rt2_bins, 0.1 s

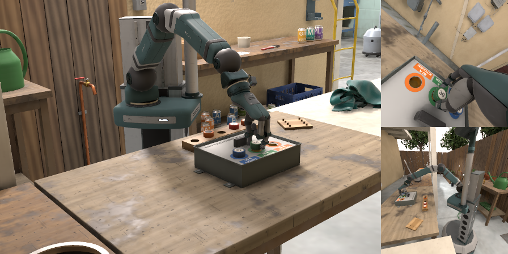R 568 484 81, 1 -1 -100, 72 69 0, 16, tips 10 24 125, 20 66 126, 7 44 70. Base. Camera 1771 571 511, -93 -21 -30, -21 98 -3

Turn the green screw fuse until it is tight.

0 128 128 128 128 128 128 251 128 128 128 128 128 128 128 128 128 128 128 128
